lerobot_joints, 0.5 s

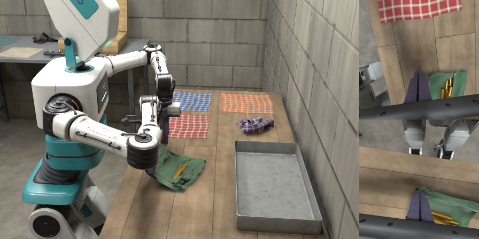R joints 83 32 -86 127 86 -94 100, 319 -89 69, 0 0 -100, 10 100 0, 2. L joints 94 41 -96 123 91 -85 -13, 359 137 72, 0 0 -100, 100 -9 0, 2. Torso joints 333. Base. Camera 432 -1441 876, -1 91 -41, 100 1 0
{"right_j1.pos": 83.4, "right_j2.pos": 32.2, "right_j3.pos": -85.7, "right_j4.pos": 127.1, "right_j5.pos": 85.9, "right_j6.pos": -94.0, "right_j7.pos": 100.0, "right_grip.pos": 1, "left_j1.pos": 94.4, "left_j2.pos": 41.2, "left_j3.pos": -96.2, "left_j4.pos": 123.3, "left_j5.pos": 90.8, "left_j6.pos": -85.4, "left_j7.pos": -13.3, "left_grip.pos": 1, "t1.pos": 333.1, "forward.pos": 0.0, "left.pos": 0.0, "turn_left.pos": 0.0}

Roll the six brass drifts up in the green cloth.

{"right_j1.pos": 80.7, "right_j2.pos": 31.5, "right_j3.pos": -90.0, "right_j4.pos": 130.8, "right_j5.pos": 80.9, "right_j6.pos": -91.5, "right_j7.pos": 104.6, "right_grip.pos": 0, "left_j1.pos": 90.6, "left_j2.pos": 42.4, "left_j3.pos": -99.1, "left_j4.pos": 128.3, "left_j5.pos": 85.1, "left_j6.pos": -82.9, "left_j7.pos": -9.2, "left_grip.pos": 0, "t1.pos": 333.2, "forward.pos": -0.1, "left.pos": 0.0, "turn_left.pos": 0.0}
